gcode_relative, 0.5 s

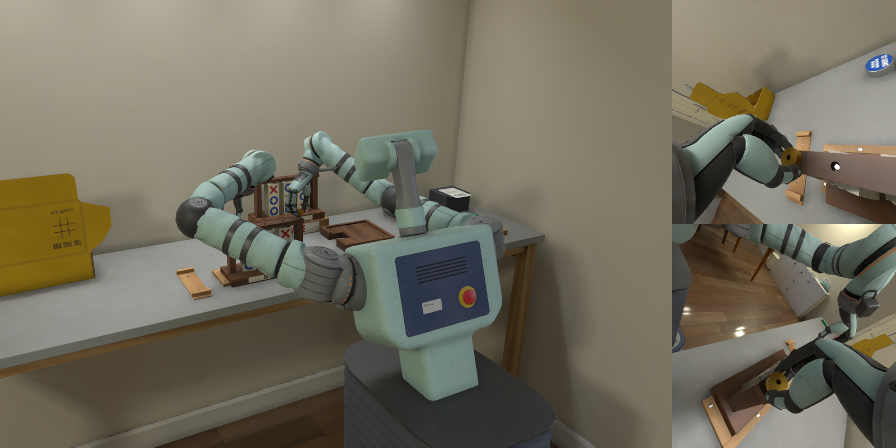R 602 64 979, -1 0 -100, -34 94 1, 19, tips 12 22 104, 19 54 106, 4 53 105. L 600 277 975, 0 0 -100, -69 -72 0, 19, tips 12 -24 104, 17 -56 105, 3 -54 105. Base. Camera -873 755 1526, 82 -46 -34, -48 -88 2

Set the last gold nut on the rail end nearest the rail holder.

T1 G91 G1 X-0.4 Y0.5 Z-3.6 A0.0 B0.0 C0.0 S4.3
T2 G91 G1 X0.0 Y0.0 Z0.0 A0.0 B0.0 C0.0 S3.8
